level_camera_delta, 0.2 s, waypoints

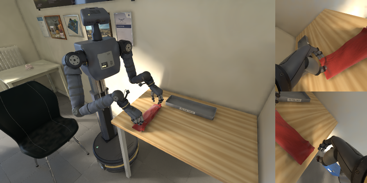R -43 637 663, 0 100 0, 93 0 -36, 20, tips 15 29 124, 24 64 125, 7 65 125, -10 40 66, -21 39 59. L 113 648 898, 0 100 0, -79 0 62, 32, tips 15 -23 125, 24 -70 126, 7 -70 125, -10 -40 66, -22 -39 60. Base. Camera 734, -3 52 85, 100 6 0

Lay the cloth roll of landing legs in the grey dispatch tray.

R470484463500500500501t500500500i500500500m500500500r500501499l500500500 L479507485500476499504t500502500i500498500m500498500r500500500l500500499 B500500500
